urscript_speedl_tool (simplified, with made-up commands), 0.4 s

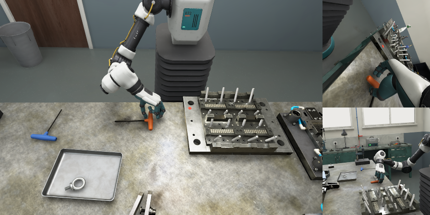R -11 669 544, 2 95 -31, 100 -1 5, 36, tips 15 21 124, 23 72 125, 7 72 125, -10 40 66, -21 39 60. Camera 686, 3 75 66, 100 -5 0

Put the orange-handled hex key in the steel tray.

speedl(in_tool([0.000, -0.001, 0.001, 0.00, 0.00, 0.00]), a=5)
rq_move(184)
set_thumb([0.000, 0.012, 0.000])
set_index([0.000, -0.015, 0.000])
set_middle([0.000, -0.012, 0.000])
set_ring([0.000, 0.000, 0.000])
set_little([0.000, 0.000, 0.000])
